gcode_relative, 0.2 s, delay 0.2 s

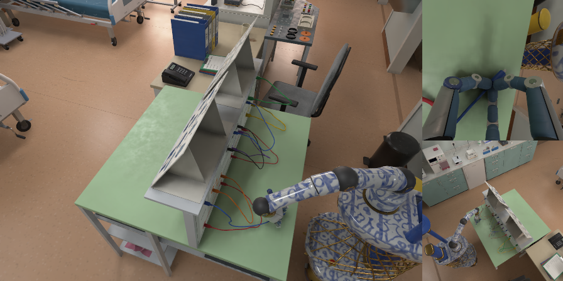R 485 233 9, -36 -41 -84, -93 26 27, 4, tips 0 -10 133, 9 5 129, -9 5 133. Base. Camera 578 868 1185, 25 -61 -75, -93 -37 0

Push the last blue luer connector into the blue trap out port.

G91 G1 X-0.5 Y-0.6 Z10.5 A0.0 B0.0 C0.0 S0.0
M100 (middle) -0.6 1.3 1.9
